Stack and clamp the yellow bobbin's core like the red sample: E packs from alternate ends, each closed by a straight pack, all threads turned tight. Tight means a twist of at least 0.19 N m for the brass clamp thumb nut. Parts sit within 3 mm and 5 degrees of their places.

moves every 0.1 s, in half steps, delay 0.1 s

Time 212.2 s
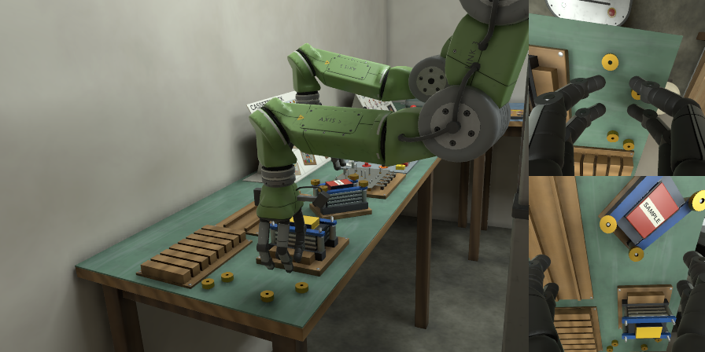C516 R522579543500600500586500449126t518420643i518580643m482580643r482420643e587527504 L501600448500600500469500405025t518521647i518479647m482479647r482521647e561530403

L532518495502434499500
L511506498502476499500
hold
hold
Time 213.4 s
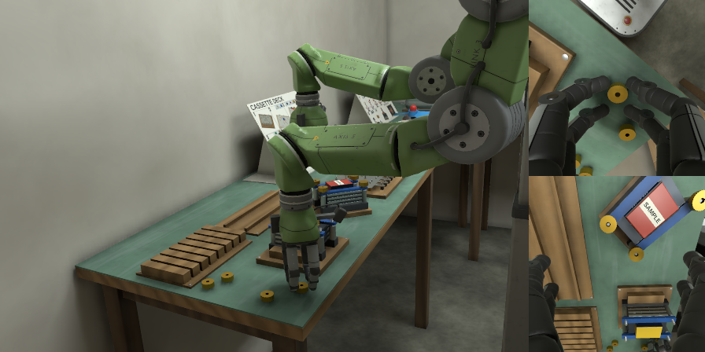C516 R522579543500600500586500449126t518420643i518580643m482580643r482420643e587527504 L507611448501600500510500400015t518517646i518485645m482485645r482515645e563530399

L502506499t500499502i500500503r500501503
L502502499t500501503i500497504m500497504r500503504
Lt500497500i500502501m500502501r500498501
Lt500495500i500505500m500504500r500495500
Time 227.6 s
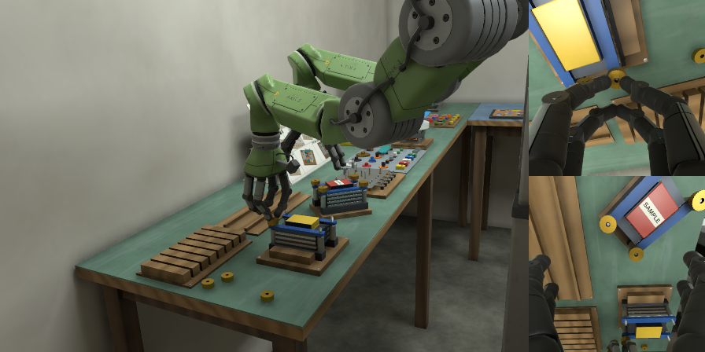C516 R522579543500600500586500449126t518420643i518580643m482580643r482420643e587527504 L492591492495600507418500442008t518510647i518486646m482495645r482505645e538530424

L520504502500618500500
L520504498500620500500
L520504495502620499500
L517504490502620499500
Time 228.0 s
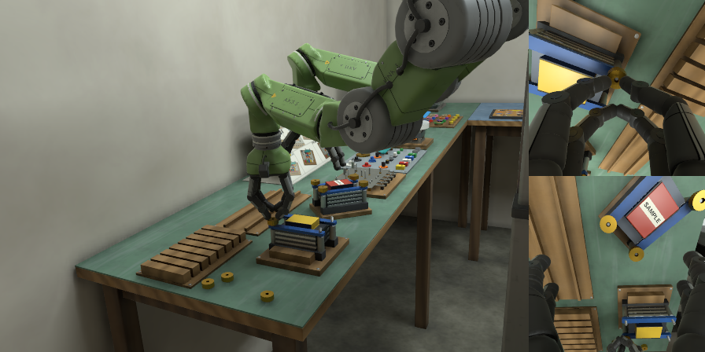C516 R522579543500600500586500449126t518420643i518580643m482580643r482420643e587527504 L496591493503600509404500527008t518510647i518486646m482495645r482505645e538532424

L516504488500620500500
L514504485500620500500
L510504482502610499500
L506504487501570497500
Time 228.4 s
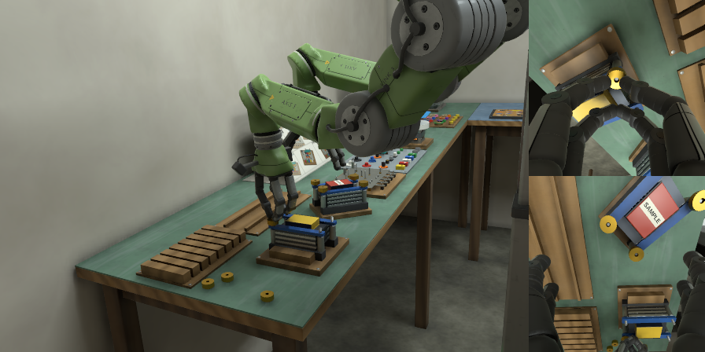C516 R522579543500600500586500449126t518420643i518580643m482580643r482420643e587527504 L499591491508600503460500592008t518510647i518486647m482495645r482505645e537533425

L504504495499526498500
hold
L505504497500502500500
hold
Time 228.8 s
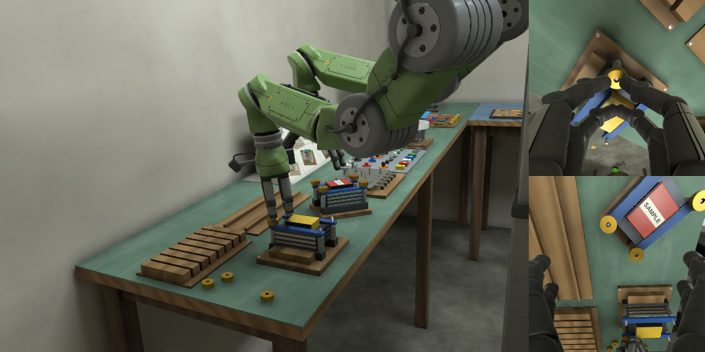C516 R522579543500600500586500449126t518420643i518580643m482580643r482420643e588527504 L499591490509600501489500599008t518510647i518486647m482495645r482505645e537534425

Lt500475486i500535480m500530480r500471481
L503502498t500483490i500526486m500520487r500480487
Lt500498497i500508496m500500497r500500497
L503500498t500510500i500495500m500486501r500514501
L503498498t500511500i500492500m500484502r500515502
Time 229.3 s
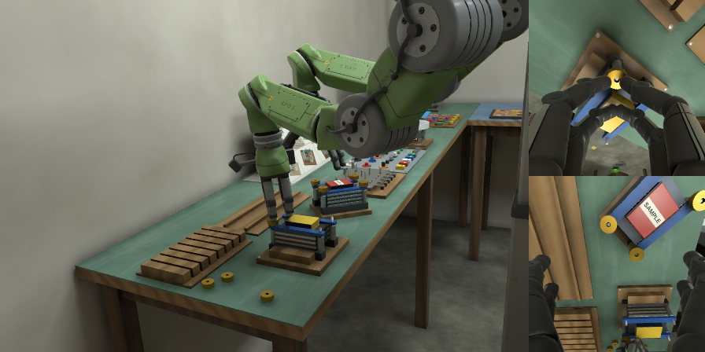C516 R522579543500600500586500449126t518420643i518580643m482580643r482420643e588527504 L499591489509600501490500599008t518511646i518486646m482495645r482506644e537534425

Re498498501 L502488499t500512501i500490501e498504501
L499478498500494500500t500505500i500495500
L491480489500454500500t500501500i500499500
L481488476499410503500t500499500
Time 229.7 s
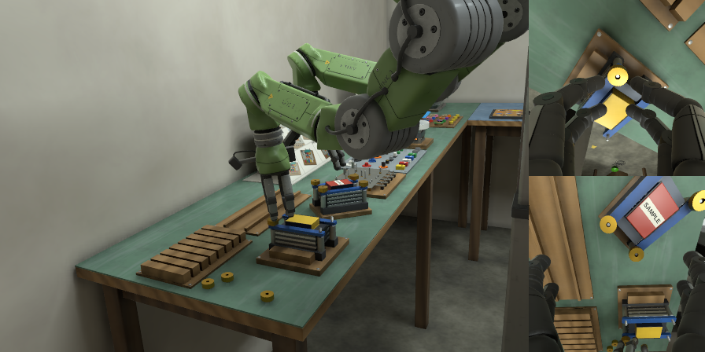C516 R522579543500600500586500449126t518420643i518580643m482580643r482420643e588527504 L500589489509600501488500599028t518522646i518478646m482480646r482520646e537534425

L470496466498390504500
L463498462498388504500
L460500461497388502500
L460502461497386502500
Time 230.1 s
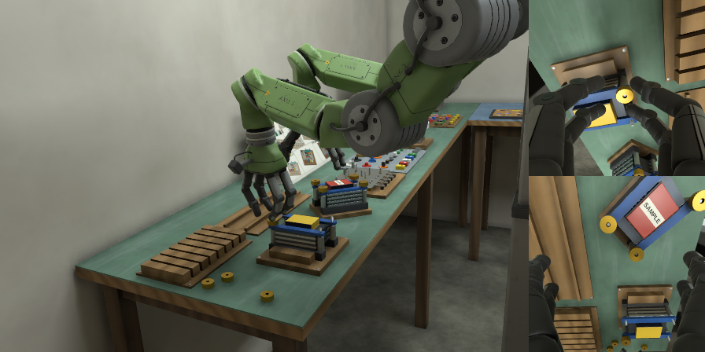C516 R522579543500600500586500449126t518420643i518580643m482580643r482420643e588527504 L493587483505600506423500564027t518522646i518479646m482479647r482520646e540532421

L460506461497386502500
L461512463497388502500
L465520465497388499500
L466528467497388499500
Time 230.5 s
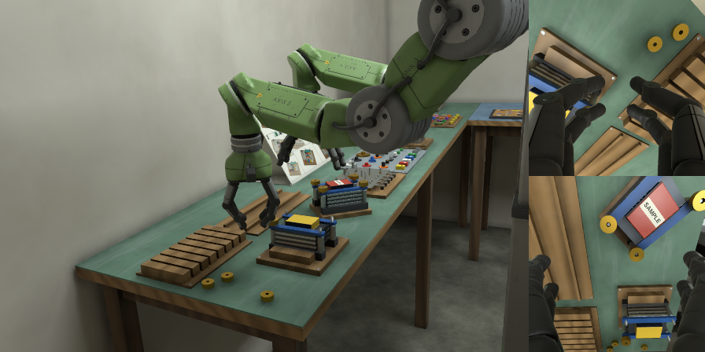C516 R522579543500600500586500449126t518420643i518580643m482580643r482420643e588527504 L484589475499600505401500483027t518521646i518479646m482479647r482520646e540530419

L467534468497388499500
L470536469497386499500
L471536471496386498500
L471534471499388498500
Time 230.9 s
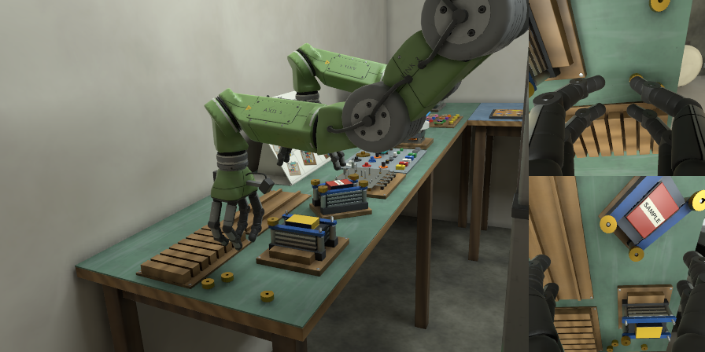C516 R522579543500600500586500449126t518420643i518580643m482580643r482420643e588527504 L476596468498600502449501414027t518521646i518479646m482479647r482520646e539530420

L476528475499388498500
L483522480499396498500
L489512490500436500500
L498502497501478502500
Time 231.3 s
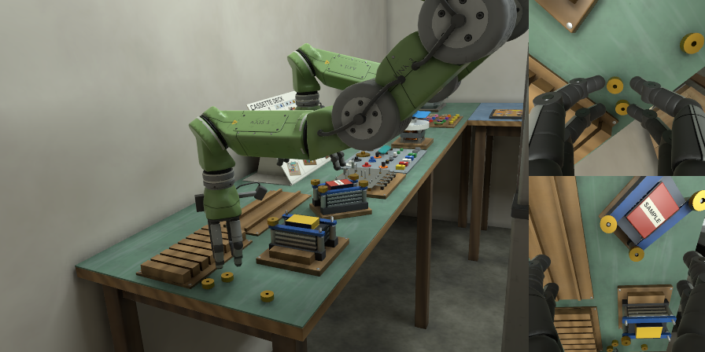C516 R522579543500600500586500449126t518420643i518580643m482580643r482420643e588527504 L471603462500600500529500404026t518521646i518479646m482479647r482520646e535529421

hold
L503498501500500500500
hold
L502500499
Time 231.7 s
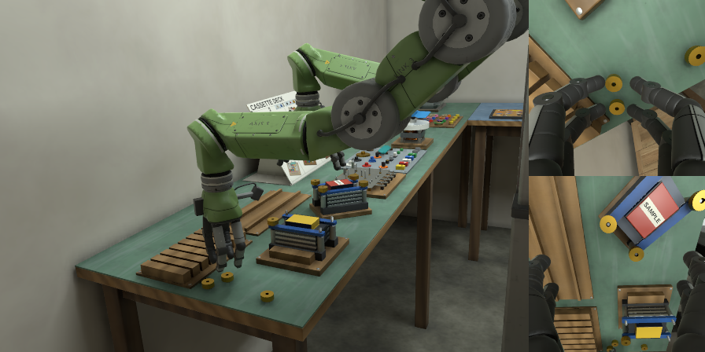C516 R522579543500600500586500449126t518420643i518580643m482580643r482420643e588527504 L470603462500600500539500408026t518521646i518479646m482479647r482520646e535529421

L502502499t500498500i500502500m500503500r500498500
L501514502t500496500i500504500m500504500r500496500
L500526507m500504500
L500532504t500499500m500503499r500497499
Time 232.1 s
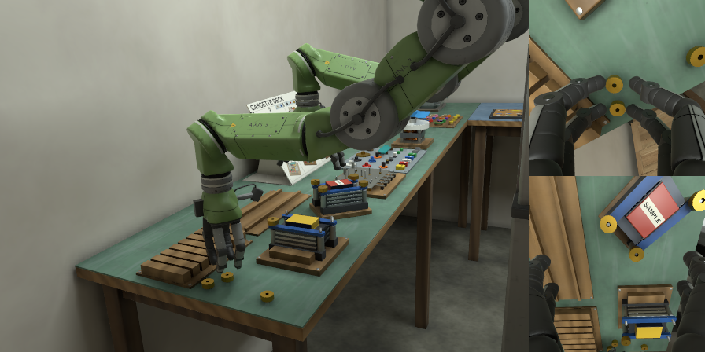C516 R522579543500600500586500449126t518420643i518580643m482580643r482420643e588527504 L470605462500600500539500408023t518520646i518481646m482481647r482519646e534529422

L501530502t500492497i500513495m500514495r500487495
L502522499t500499499i500502499m500503499r500497499
L502514499t500493498i500509497m500510497r500491497
L502506499t500502502i500496503m500496503r500504503
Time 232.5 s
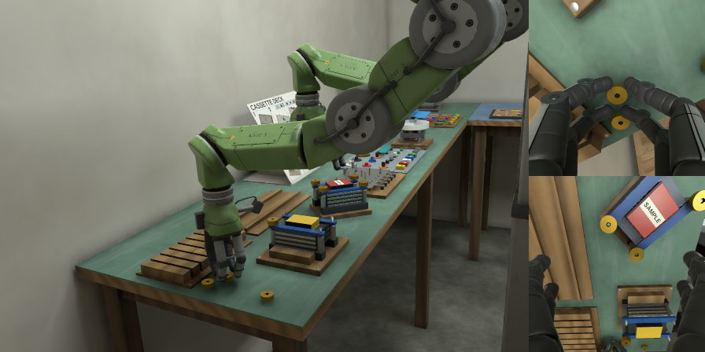C516 R522579543500600500586500449126t518420643i518580643m482580643r482420643e588527504 L470611463500600500539500408009t518514644i518489644m482490644r482510644e533531422

Lt500500502i500499502m500500502r500500502
Lt500499502i500499503m500500503r500501503
Lt500497501i500503501m500503501r500497501
Lt500495500i500504500m500505500r500496500
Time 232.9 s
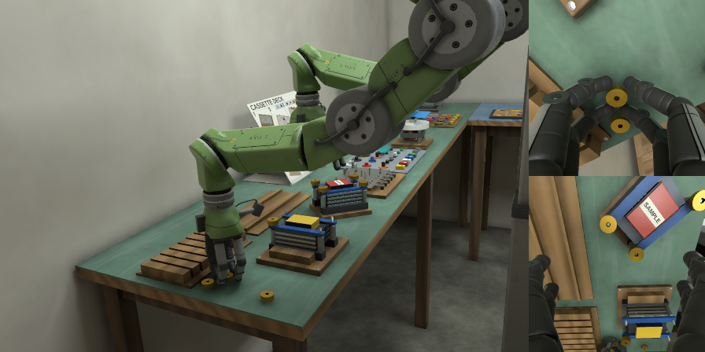C516 R522579543500600500586500449126t518420643i518580643m482580643r482420643e588527504 L470612463500600500539500408011t518514646i518487646m482489646r482511646e533531422

Lt500495500i500505500m500506500r500495500
Lt500495500i500505500r500495500
Lt500495500i500505500r500496500
Lt500494497i500509496m500510495r500490496
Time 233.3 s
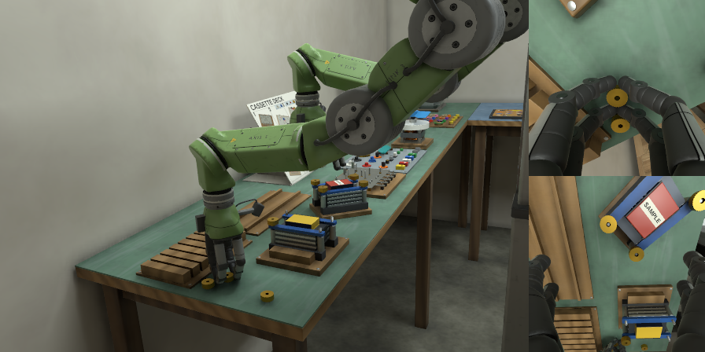C516 R522579543500600500586500449126t518420643i518580643m482580643r482420643e588527504 L470612463500600500539500408000t518508647i518492647m482494647r482508647e533531422

Lt500488493i500518490m500520489r500481490
Lt500486493i500521489m500522488r500478489
Lt500484492i500523487m500524486r500476486
Li500522488
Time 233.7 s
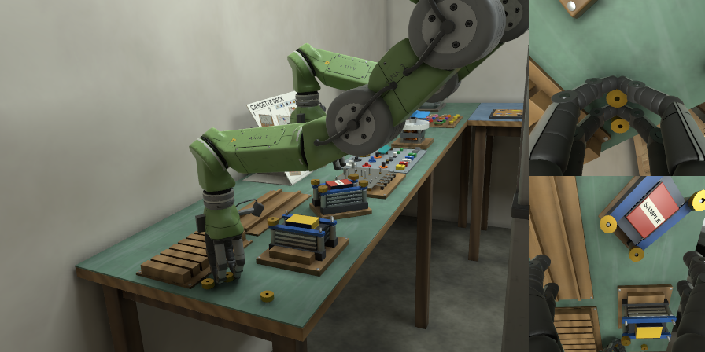C516 R522579543500600500586500449126t518420643i518580643m482580643r482420643e588527504 L470612463500600500539500408000t518506646i518495646m482495647r482506647e533531422

hold
hold
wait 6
L502496499
L502482499
